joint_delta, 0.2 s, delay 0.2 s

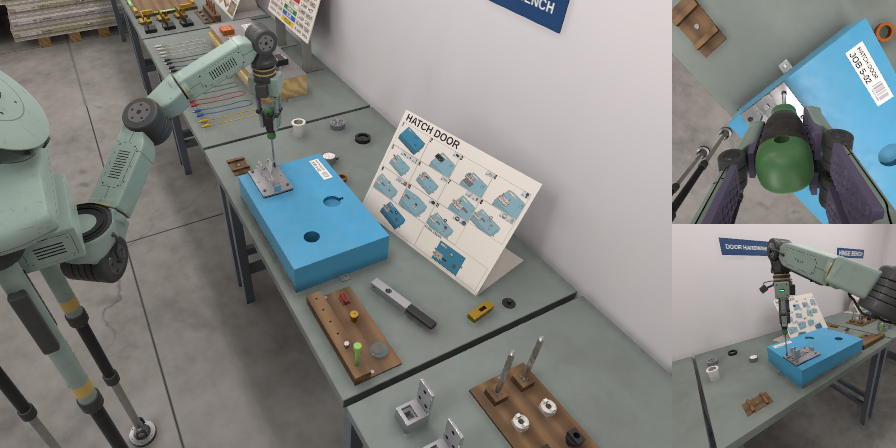R joints -56 117 85 50 72 110 -51, 767 289 261, 1 0 -100, 79 -61 1, 31. Torso joints 608. Base. Camera 349 -979 1042, 33 67 -67, 89 -45 0

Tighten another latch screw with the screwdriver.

R504495499497508504587470 B500500500
